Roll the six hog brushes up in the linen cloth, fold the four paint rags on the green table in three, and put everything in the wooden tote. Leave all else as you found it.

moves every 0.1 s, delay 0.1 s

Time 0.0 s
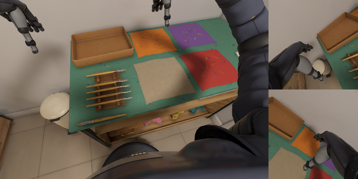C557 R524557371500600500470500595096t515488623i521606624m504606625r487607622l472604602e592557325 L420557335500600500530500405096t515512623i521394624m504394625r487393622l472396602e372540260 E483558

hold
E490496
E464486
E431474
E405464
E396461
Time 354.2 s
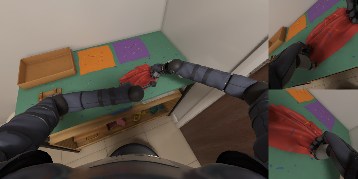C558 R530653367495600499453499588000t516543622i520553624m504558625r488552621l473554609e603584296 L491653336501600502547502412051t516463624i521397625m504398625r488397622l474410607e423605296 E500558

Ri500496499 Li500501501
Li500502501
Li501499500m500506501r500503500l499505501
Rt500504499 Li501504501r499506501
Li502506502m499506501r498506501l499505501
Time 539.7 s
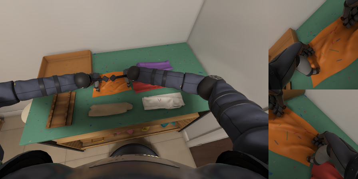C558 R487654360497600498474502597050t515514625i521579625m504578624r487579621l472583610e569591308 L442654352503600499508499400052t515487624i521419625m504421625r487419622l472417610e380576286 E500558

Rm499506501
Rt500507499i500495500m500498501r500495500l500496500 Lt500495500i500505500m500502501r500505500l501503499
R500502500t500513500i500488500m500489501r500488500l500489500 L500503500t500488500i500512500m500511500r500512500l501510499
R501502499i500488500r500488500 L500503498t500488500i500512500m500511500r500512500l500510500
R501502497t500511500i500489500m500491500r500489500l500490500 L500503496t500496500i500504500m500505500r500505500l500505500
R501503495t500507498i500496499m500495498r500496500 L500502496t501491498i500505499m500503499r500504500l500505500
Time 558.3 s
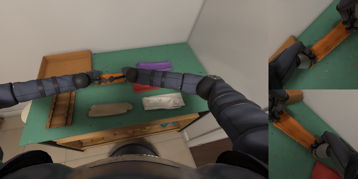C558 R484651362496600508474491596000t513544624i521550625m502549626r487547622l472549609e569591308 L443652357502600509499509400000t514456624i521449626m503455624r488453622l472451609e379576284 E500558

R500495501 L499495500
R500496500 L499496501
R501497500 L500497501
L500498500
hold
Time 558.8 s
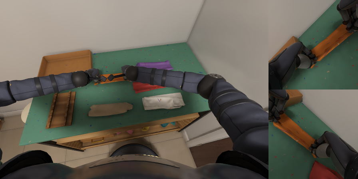C558 R484649362496600508474491596000t513544624i521550625m502548626r487547622l472549609e569590308 L443649357502600509499509400000t514456624i521449626m503455624r488453622l472451609e379575284 E500558

hold
hold
R500493501501500500500 L499493501
R500485503502500500500 L499485502502501501500
R500479504503500500500e504489505 L499479503503500501500
R500476504503500501500 L499476505503500500500
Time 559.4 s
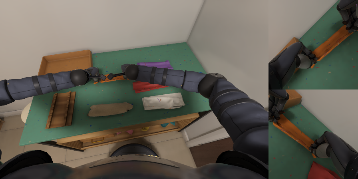C558 R484646363496599510474490596000t513544624i521550625m502548626r487547622l472549609e569589309 L443646357502599511498511401000t514456624i521449626m503455624r488453622l472451609e378574283 E500558

R500474505504500501500 L500474506504500500500
R500473506504500500500 L499473506505500501500
R500473507505500500500 L499473506505500501500e496487500
R499473506505500501500 L499473507505500501500e497487501
R500474506505500501500 L499473507505500501500
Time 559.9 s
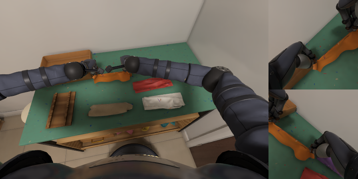C558 R484631366494598517474482595000t513544624i521550625m502548626r487547622l472549609e571583311 L442631361501598519499519402000t514456624i521449626m503455624r488453622l472451609e376569283 E500558

R500473507506500500500 L499474507505500501500
R499474507506500500500e501487505 L499473507506500500500
R499474507505500501500 L498473506506500500500
R499473506505500501500 L500473506505500501500
R499473505505500500500 L500473506505500501500t506474486
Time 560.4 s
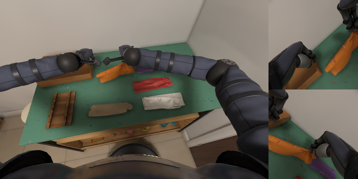C558 R484618370493596526475473593000t513544624i521549625m502548626r487547622l472549609e572577314 L441618365500596528499528404000t513452623i521450626m503455624r488453622l472451609e374564282 E500558

R499474505505500500500 L500475505504500501500
R499475505505499501500 L500476504504500500500t502505502i499500500m501495502r500496500l500496500
R499479504504499501500 L500478504504500500500
R500482503503500501500e501489503 L500481503503500500500m501495501r500497500
R500484502502500500500e500490503 L500485503503500500500t501500500i500504499e499492500
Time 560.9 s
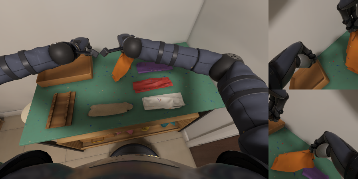C558 R483604374492593535474464590000t513544624i521549625m502549626r487547622l472549609e573572315 L441604368499593536498536407000t514454623i521448626m503454624r488451622l472449609e374561282 E500558

R500488502502500500500e500495501 L500489502t501499499m499497501
R499493501e499496501 L500493501t501500499i500504499m499497501
Re500499500 Lt500503500i500502499m499497502
hold
Lt500502500
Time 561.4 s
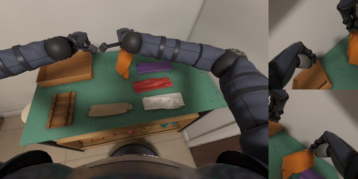C558 R483597375492592538475461588000t513545624i521548625m502549626r487547622l472549609e573569316 L441598369499592539498539408000t514454623i522447626m504453624r488449622l472447609e374558282 E500558

Rm504488494 Lm499497501
hold
hold
Lt502498499
hold
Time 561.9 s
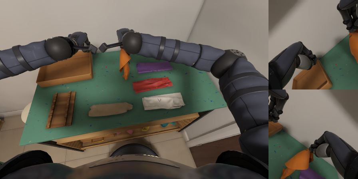C558 R483598375492592538475461589000t512545624i521547625m501550626r487547622l472549609e573570316 L441598369499592539498539408000t513458623i522451625m502449626r488449622l472447609e374559282 E500558

Lm501501500
Li501498500
Lm501501499
hold
Lt501498499m500501499
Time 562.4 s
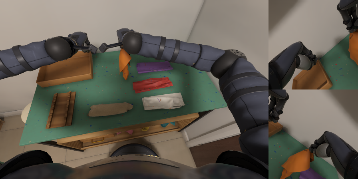C558 R483598375492592538475461589000t512545624i521547625m501550626r487547622l472549609e573570316 L441598369499592539498539408000t513458623i522451625m503449626r488449622l472447609e374559282 E500558

hold
hold
hold
hold
hold
